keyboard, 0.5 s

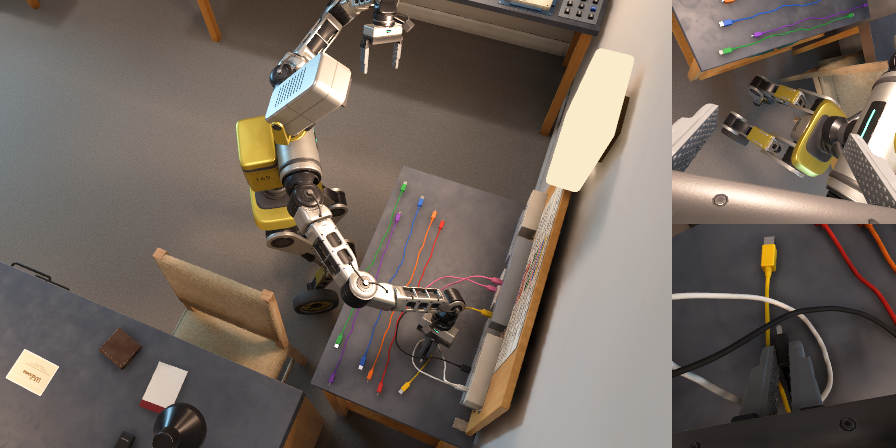R 139 1786 401, -34 79 -51, -83 0 56, 11. L 25 1358 1158, -12 82 -56, -77 -43 -47, 110. Base. Camera 1823, -7 90 43, 100 8 0

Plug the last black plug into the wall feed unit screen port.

R> a5 r81 w35 i7 q20 j5 x11
